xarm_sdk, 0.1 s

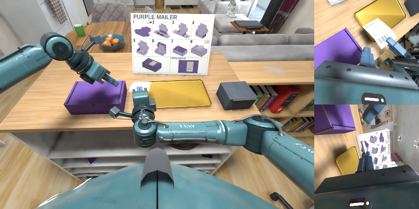R 507 66 993, 97 16 -17, 17 2 99, 0. L 528 160 1013, 29 -48 -83, -72 -68 15, 0. Base. Head 0 49. Camera 107 0 1367, 66 0 -75, 0 -100 0
right.set_servo_cartesian([507.3, 66.0, 992.6, 99.9, -0.2, 99.5])
right.set_gripper_position(2)
left.set_servo_cartesian([528.3, 159.6, 1012.8, 170.0, -32.9, -41.5])
left.set_gripper_position(0)
base.move(0.0, 0.0, 0.0)
head.move(0.1, 48.6)

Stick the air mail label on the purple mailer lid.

right.set_gripper_position(0)
left.set_servo_cartesian([528.4, 159.7, 1012.7, 170.0, -32.9, -41.5])
base.move(4.9, 32.9, 1.3)
head.move(0.2, 48.6)
